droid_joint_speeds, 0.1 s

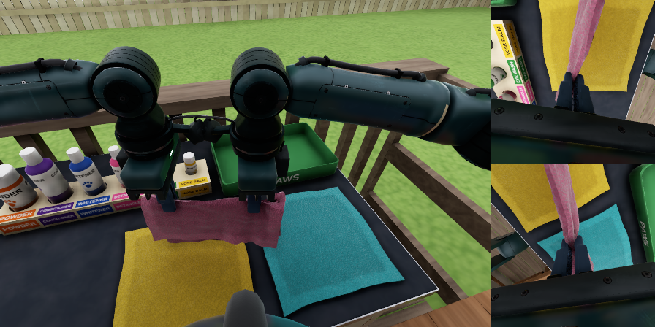R joints 89 19 -80 110 92 -99 1, 367 -14 165, 2 0 -100, 100 1 2, 7. L joints 97 41 -88 121 98 -93 -10, 368 128 166, 1 0 -100, -100 -1 -1, 4. Torso joints 347. Base. Head 0 42. Camera 113 0 482, 74 0 -67, 0 -100 0

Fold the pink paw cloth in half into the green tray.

[0.02, 0.23, 0.02, 0.01, -0.09, 0.00, -0.34, 0.96, 0.04, -0.30, -0.01, -0.21, -0.10, -0.02, 0.17, 0.97, 0.000, 0.000, 0.000, 0.00, 0.00, 0.00]
